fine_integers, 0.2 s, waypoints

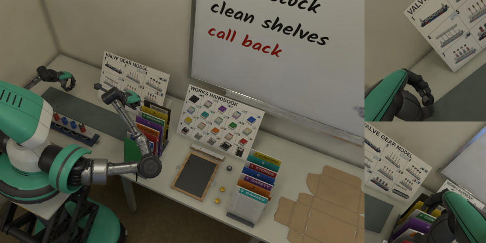R 457 -229 340, 0 1 -100, 99 -17 0, 48, tips 15 16 124, 24 78 126, 6 78 125, -10 41 66, -22 39 60. L 560 247 146, 1 0 -100, -100 8 -1, 22, tips 15 -28 124, 24 -65 125, 6 -66 125, -10 -42 56, -22 -42 51. Base. Camera -350 -846 1576, 55 23 -80, 43 -90 3
45699,-22937,34003,-23989,-20215,-69,4750,1492,1551,12408,2395,7791,12564,609,7811,12529,-989,4050,6583,-2164,3936,5960,56009,24725,14609,-21206,23079,-52,2185,1494,-2839,12429,2384,-6481,12511,632,-6568,12481,-1043,-4212,5612,-2209,-4206,5087,0,0,0

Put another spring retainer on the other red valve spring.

45693,-22970,33957,-23984,-20212,-79,4779,1502,1478,12420,2392,7797,12562,605,7830,12525,-991,4050,6523,-2146,3936,5963,56014,24703,14621,-21203,23071,-44,695,1594,-3905,12168,2306,-6036,12380,624,-6155,12325,-1064,-4234,5599,-2156,-4165,5112,-1481,-4205,6
